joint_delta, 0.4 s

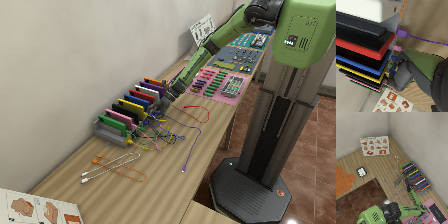R joints -26 45 86 -9 -129, 424 -498 91, 98 -19 5, 5 -1 -100, 1, tips 18 35 106, 19 59 108, 6 43 66, -10 42 58. Torso joints 824. Base. Camera 978 149 789, -58 -52 -63, -66 75 -2

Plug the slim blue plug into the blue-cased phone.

R470521518499522499t501504499i500495498m500501497r500501498 B500500500
